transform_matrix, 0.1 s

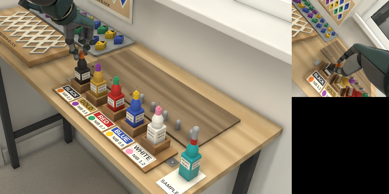R 550 182 119, 0 0 -100, 95 32 0, 8, tips 14 31 124, 16 62 126, 7 45 63. Camera 206 -633 606, 46 67 -58, 84 -53 6
matrix: -0.323 0.947 -0.002 0.550 0.947 0.323 -0.003 0.182 -0.002 -0.003 -1.000 0.119; gripper: 0.008; thumb: 0.014 0.031 0.124; index: 0.016 0.062 0.126; middle: 0.007 0.045 0.063

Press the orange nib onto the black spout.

matrix: -0.322 0.947 -0.002 0.550 0.947 0.322 -0.003 0.181 -0.002 -0.003 -1.000 0.130; thumb: 0.015 0.031 0.124; middle: 0.007 0.044 0.070
